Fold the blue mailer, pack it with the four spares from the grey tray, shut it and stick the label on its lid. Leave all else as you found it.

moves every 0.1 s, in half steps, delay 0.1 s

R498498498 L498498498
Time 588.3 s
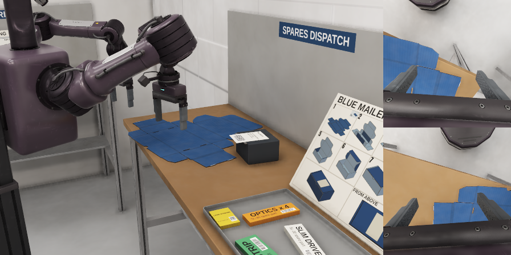C520 R481610562500600500433500574110e488533489 L427620659500600500433500574110e354541662

B501503499
B505512495
L498500502 B509524490
B513535486
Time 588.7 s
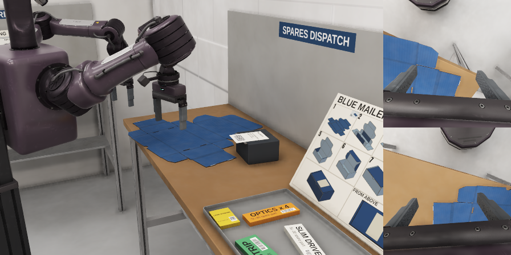C520 R480610563500600501434499575110e487533490 L428619661500600500434500575110e354541664

B517543483
B521551479
R498500500 B523556477
B523558476
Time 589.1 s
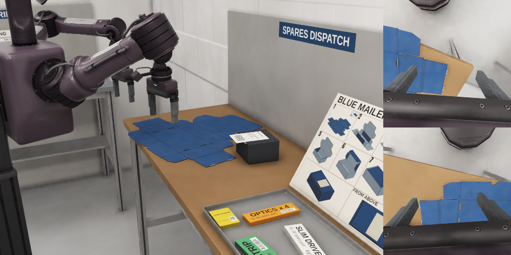C520 R474610579500600500438500579110e477533504 L427620679500600500438500578110e354541684

B523558476
B522555477
B521551479
B518544482
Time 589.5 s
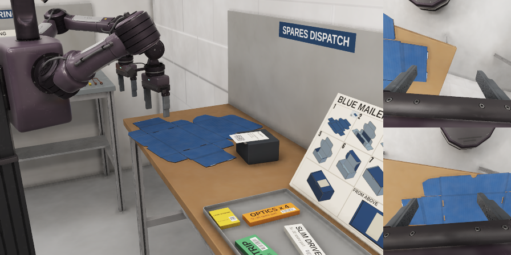C520 R467610597500600500444500583110e465534521 L428620701500600500444500583110e356541711

B514536485
B510525489
B505514494
hold
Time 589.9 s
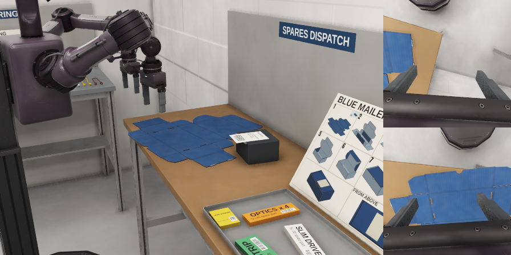C520 R464610608500600500448500585110e458534533 L429620713500600499447500585110e358541728

hold
hold
hold
hold
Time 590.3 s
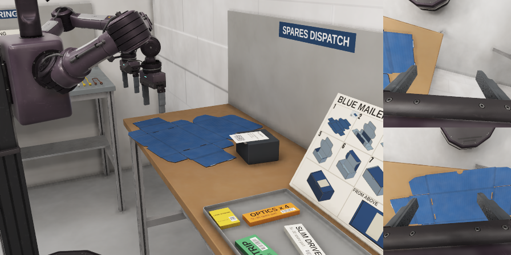C520 R464610607500600500448500585110e458534534 L429620712500600500448500585110e358541729

hold
hold
hold
hold
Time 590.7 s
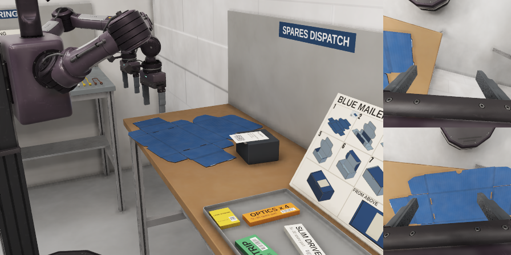C520 R464610608500600500448500585110e458533534 L429620713500600500447500585110e358541729

R498494500 L498494500
R498484500e502484504 L498484500e506486499
R498472500e502470504 L498472500e506470499
R498462498e502462504 L498462498e506462499
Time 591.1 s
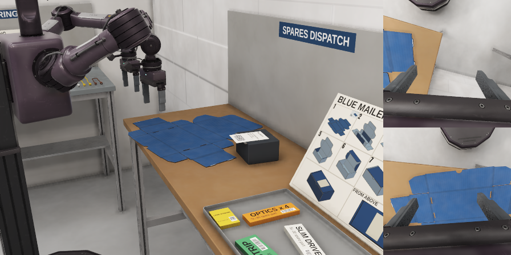C520 R464608608500600500448500585110e458532534 L429617713500600500447500585110e358540729

R496452498e502460504 L496452498e504460498
R498448500e502456504 L498448498e504458498
R498454500e502456504 L498454500e506458499
R498458500e502456504 L498458500e506458499
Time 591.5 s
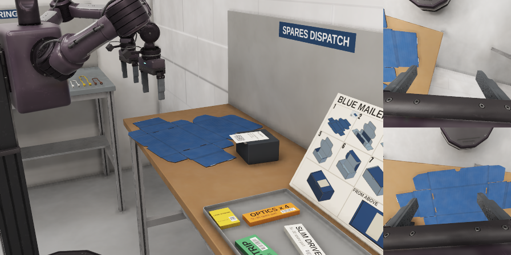C520 R464597608500600500448500585110e458523534 L429607713500600500448500585110e358531729

R498460500e502458504 L498460500e506460499
R498458498e502460504 L498458498e504460498
R498456498e502460504 L498458498e504460498
R496460500e502460504 L498460498e506462499
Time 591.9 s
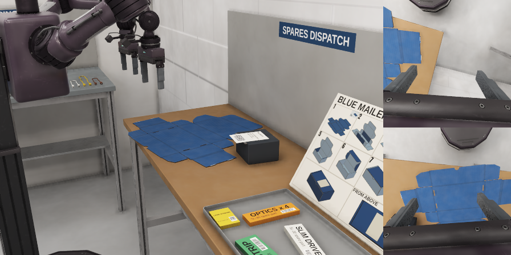C520 R464588608500600500448500585110e457514534 L429598713500600500447500585110e358521729

R496462500e502460504 L498460500e506462499
R498460500e504460504 L496460500e504462498
R498460500e504460504 L496460500e504462500
R498458498e502458504 L498460498e506460499
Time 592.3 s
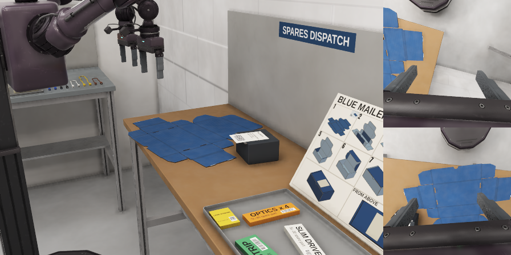C520 R464579608500600500448500585110e457505534 L429589713500600500448500585110e358513729

R498458498e502458504 L498458498e506460499
R498460498e504460504 L498458498e506460499
R498460500e504458504 L498458500e504460498
R496462500e503460506 L498464500e506460499
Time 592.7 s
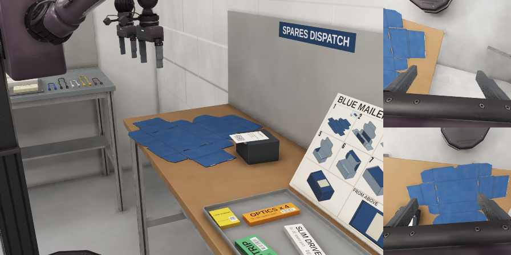C520 R464570608500600500448500585110e458496534 L429580713500600500447500585110e358504729

R496472500e504464504 L496472500e506466501
R498484498e504478504 L496484498e506480501
R498494498
L498498500
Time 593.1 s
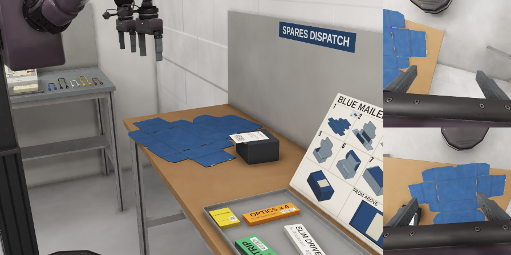C520 R464566608500600500448500585110e458489534 L429575713500600500447500585110e358496729

hold
hold
hold
R504508500503484492497e492492497 L509514493504520496492e513488491
R510520501508464483491e485486489 L523532488509542493480e522480484
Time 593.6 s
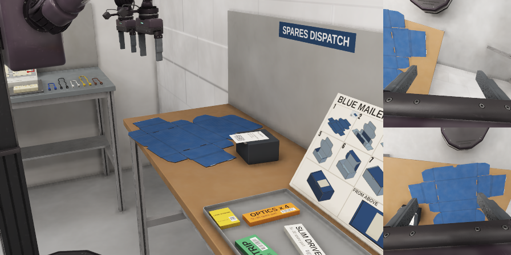C520 R464566608500600500448500585110e458489534 L429575713500600500448500585110e358497729

R516528500510452477500e488502477 L532542483511556491500e527488487
R520534500513444473486e493524467 L536548479513564489468e529504493
R520538500513442471500e494540457 L538554479513568487500e529512495
R520536502513440471490 L540552480513570487483
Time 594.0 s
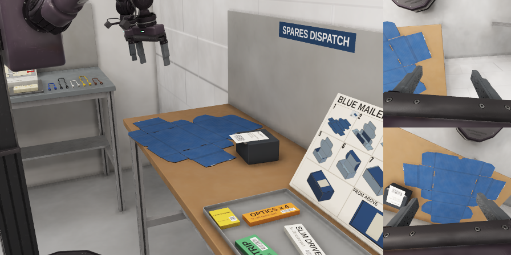C520 R468572608514598510422505562101e455490529 L436585710507600506485495599083e363494727

R518536504513440471500e492576439 L538552481513570487500
R518536504515440471494e482602434 L538554481513568487488
R520536504515440471500e466608431 L538554479513568485500e522532502
R520536500513440469495e448596435 L538554481513570485488e515542507
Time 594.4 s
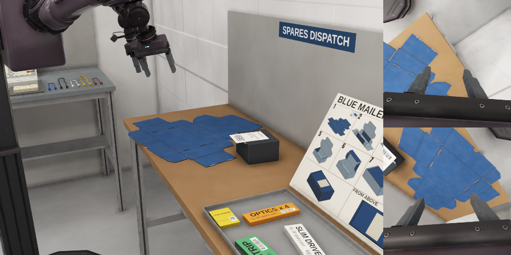C520 R473580609526592529405520523085e452507516 L445597706521597509536484592054e368498726

R520536500513440469500 L538552481513570487500e515550507
R518534504513438469494 L538552481515570487488e516550505
R518534506513438469500 L538552483513570487500e516554503
R520536504515440471495e466514479 L538554483513570487488e514550501
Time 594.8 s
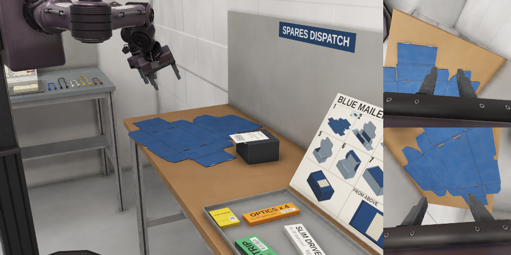C520 R478589609528582551411541482074e439525502 L454609701534594504576470558030e372507727

R522536504515438471500 L538554483513570485500e518552498
R520536504513438471495 L538554483513568487491e521550494
R520534506515438469500 L538552483513566487500
R518536504515438471494 L536548483511564487493
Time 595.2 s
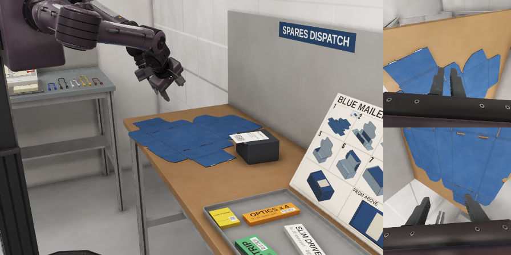C520 R483597610516571569438562452064e434526500 L463621697542591494591459509007e375518727

R518536504513440471500 L527538487509554491500
R518534504513440469495 L519528490507538493500
R518532504513442471500 L508514497505520494500
R516530503513446473497e559506552 Le498518500
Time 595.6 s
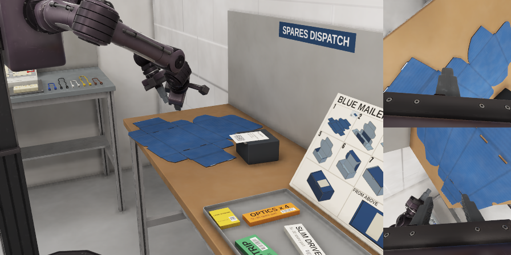C520 R488606611496561579480577439053e444524506 L471631694543589483583454470000e382523723

R512524503510456479500
R506518503507468485500
R504506502503484490500
R498502500500496496500
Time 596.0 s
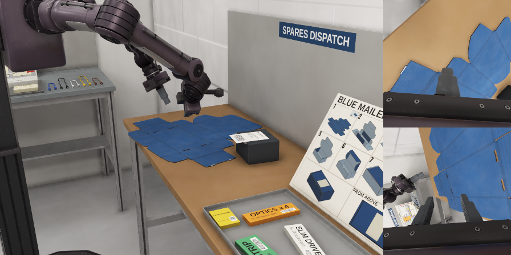C520 R491612611478557579514582445050e454525515 L471631694544588483582453467000e381525723

hold
hold
hold
hold
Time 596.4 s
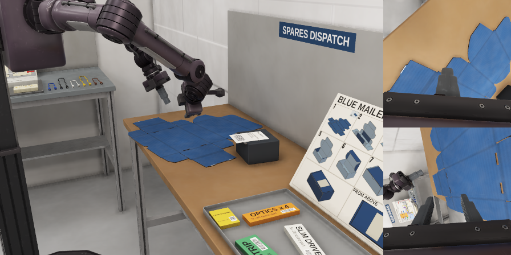C520 R491612611478557579516582445050e455525516 L471631694544588483582453467000e381525723

hold
R496496502 L494498501
hold
hold
R496498500
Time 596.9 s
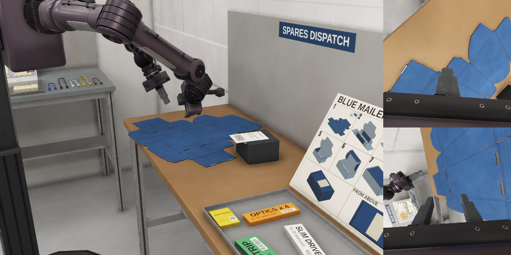C520 R491612611478557579516582445050e455525516 L470631694544588483582453467000e381525724

hold
L498512502
L497534506
L495552508
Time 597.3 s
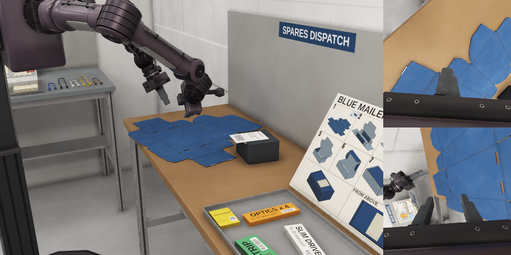C520 R491612611478557579516582445050e455525516 L470633694544588482582453467000e381526723

L496558504500502500500
L496554502
L496544502
L488528497e499528494
